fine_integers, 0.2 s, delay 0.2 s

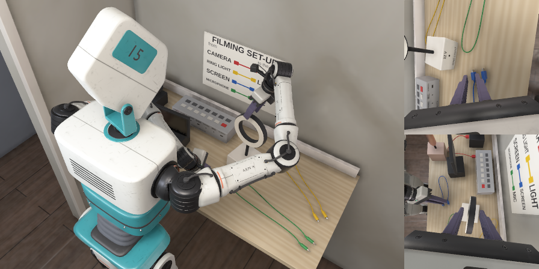R 574 -175 1103, 6 33 -94, 98 -18 0, 48. L 399 -103 837, 52 -13 -84, -85 -20 -50, 23. Base. Camera -405 -581 2049, 58 38 -72, 56 -82 2
57397,-17491,110334,-22235,-18542,-3906,4789,39918,-10304,83737,-21329,18063,-7306,2280,0,0,0

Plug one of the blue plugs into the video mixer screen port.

57407,-17501,110344,-22232,-18541,-3916,4789,39831,-10360,83468,-21195,18162,-7369,2280,16,2,-4
